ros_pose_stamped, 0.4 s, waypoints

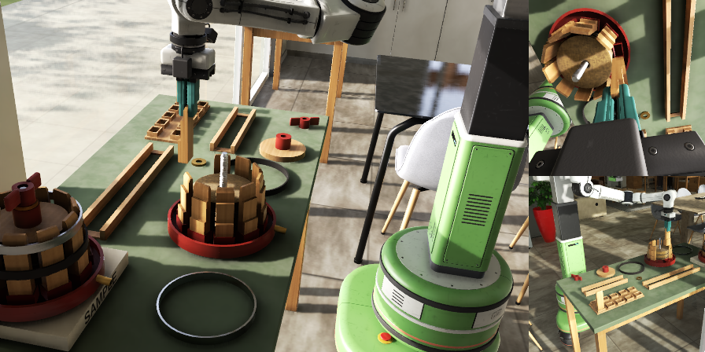R 607 480 271, 0 0 -100, 100 -3 0, 8. Base. Camera 290 1507 692, 13 -88 -47, -98 -18 7
pose: {position: {x: 0.6070, y: 0.4800, z: 0.2707}, orientation: {x: -0.716, y: -0.698, z: 0.001, w: 0.001}}
gripper: {position: 0.0079}
base: {forward: 0.0000, left: 0.0000, turn_left: 0.000}

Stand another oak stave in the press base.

pose: {position: {x: 0.6066, y: 0.4789, z: 0.1990}, orientation: {x: -0.716, y: -0.698, z: 0.001, w: 0.001}}
gripper: {position: 0.0000}
base: {forward: 0.0001, left: -0.0001, turn_left: 0.000}
